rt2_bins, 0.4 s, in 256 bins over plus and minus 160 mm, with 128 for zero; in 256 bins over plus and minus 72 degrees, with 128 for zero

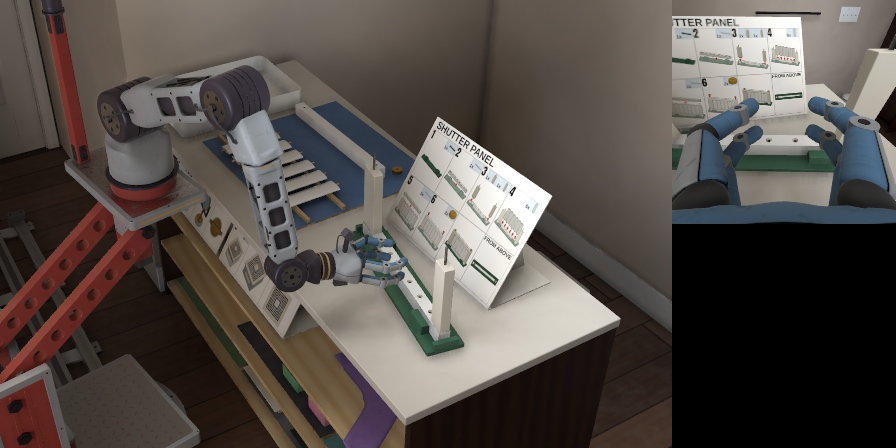R 519 -592 152, 94 -30 -17, -31 -95 2, 54, tips 19 -35 147, 18 35 147, -18 35 147, -18 -35 147. Base. Camera -586 -1760 1404, 51 63 -58, 78 -63 0

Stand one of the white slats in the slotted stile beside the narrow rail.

0 154 213 132 139 149 137 144 128 128 128 128 128 128 128 128 128 128 128 128 128 128 128
